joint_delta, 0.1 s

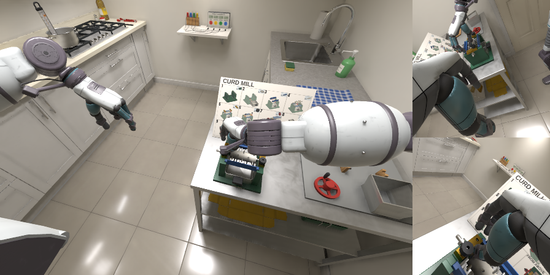R joints 92 43 -106 133 26 -67 85, 531 -8 1042, 16 7 -98, 92 36 17, 30, tips 20 36 152, 34 86 155, 9 86 154. L joints 60 84 -54 114 118 -71 -61, 472 384 1133, 1 0 -100, -9 100 0, 50, tips 21 -9 153, 21 -106 155, 9 -54 92. Torso joints 569. Base. Camera 105 11 1546, 65 11 -75, 16 -99 0

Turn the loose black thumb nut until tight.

R498490496520490486507508t500492502i500500500 L500501501499501499498501t500500500i500500500m500500500 B500500500
